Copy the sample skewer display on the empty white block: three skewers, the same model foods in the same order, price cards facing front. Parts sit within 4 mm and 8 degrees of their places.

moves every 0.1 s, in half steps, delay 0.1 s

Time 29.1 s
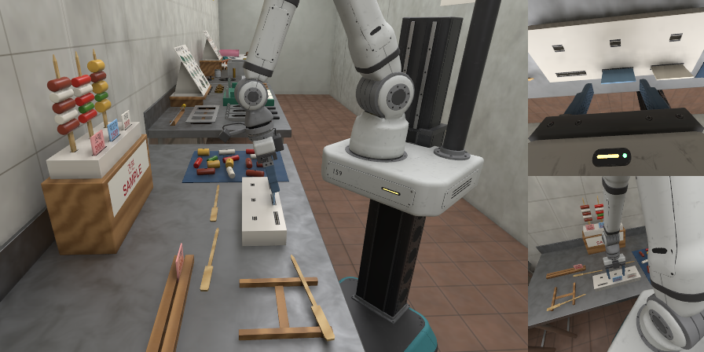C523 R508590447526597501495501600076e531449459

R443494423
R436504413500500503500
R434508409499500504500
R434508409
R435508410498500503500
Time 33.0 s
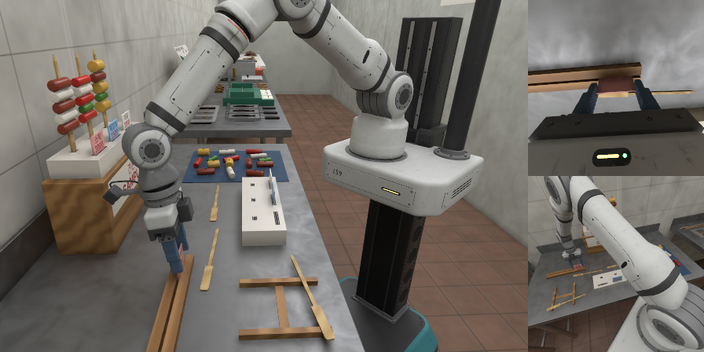C523 R462604385517599501494500600059e509484425

hold
R500500500
R500500500500500500504
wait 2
R500490500
R502480501
R510468510
R521462519
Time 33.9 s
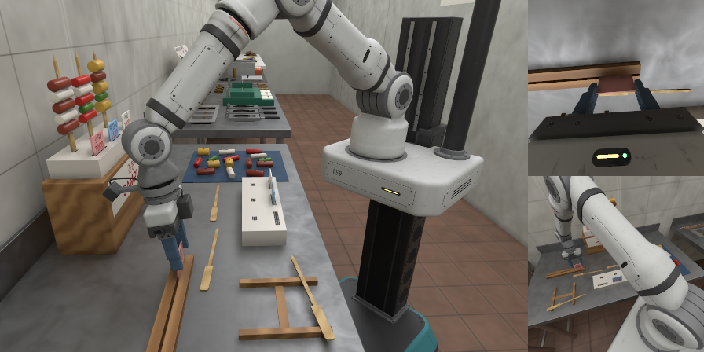C523 R462601385517599501494500600059e510482425

R538462532
R553468546
R565476557
R573484566
R576488568
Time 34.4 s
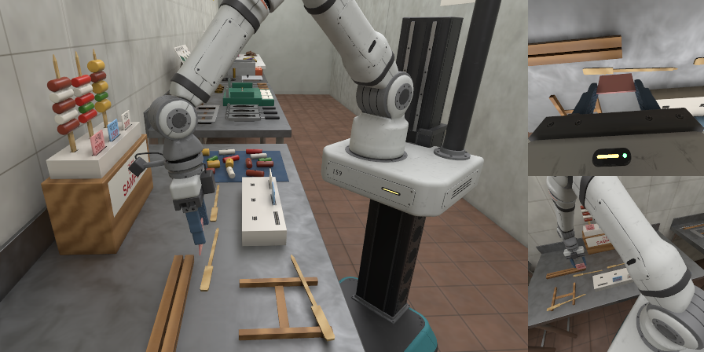C523 R473593395516599501494500600059e518469432

R577486567
R577486567
R577488567
R576490566
R571492562
